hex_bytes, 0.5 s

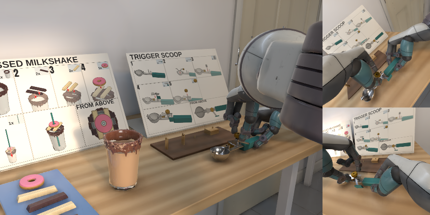R 302 378 901, -57 71 -41, -58 0 81, 9, tips 24 37 153, 24 77 155, 9 55 78. L 238 327 850, -2 100 4, 29 5 -96, 14, tips 22 -34 153, 23 -82 155, 9 -54 93. Camera 396, 1 29 96, 100 -2 0

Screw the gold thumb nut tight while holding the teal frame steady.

800800800800800800FFF8008008008008008008008008007FA80782B800800800E418007E880080781A800800800800
